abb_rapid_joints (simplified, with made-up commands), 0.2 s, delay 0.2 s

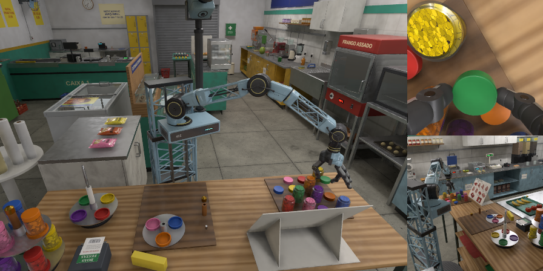R joints -45 66 -8 56 9 59 5, 730 584 87, 0 0 -100, 85 53 0, 47, tips 0 -37 176, 30 115 165, 0 33 178, -30 116 164. Torso joints 650. Base. Camera 1375 -521 899, -79 42 -45, 47 88 0
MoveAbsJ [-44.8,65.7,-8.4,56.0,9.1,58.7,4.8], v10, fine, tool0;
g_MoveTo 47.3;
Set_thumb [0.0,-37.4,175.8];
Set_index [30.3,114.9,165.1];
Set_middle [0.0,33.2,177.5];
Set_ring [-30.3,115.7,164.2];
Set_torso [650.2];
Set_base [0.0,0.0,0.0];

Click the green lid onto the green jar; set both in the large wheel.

MoveAbsJ [-41.9,59.7,-1.7,58.6,1.8,61.6,-24.0], v200, fine, tool0;
g_MoveTo 32.3;
Set_thumb [0.0,-13.6,169.1];
Set_index [30.3,105.0,171.5];
Set_middle [0.0,-1.6,165.2];
Set_ring [-30.3,103.0,172.7];
